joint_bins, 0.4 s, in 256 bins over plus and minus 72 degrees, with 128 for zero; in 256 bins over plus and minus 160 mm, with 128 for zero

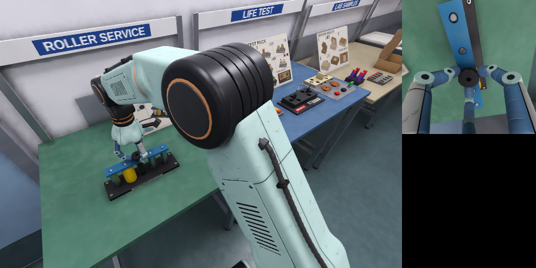R joints -13 23 83 -3 65 -124, 513 115 118, -1 0 -100, -74 68 1, 34, tips 0 -25 147, 22 12 147, -21 13 147. Torso joints 201. Base. Camera 45 164 605, 61 -41 -68, -56 -83 0

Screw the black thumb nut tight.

128 128 128 128 128 128 28 128 135 125 118 123 123 137 122 123 128 128 128 128
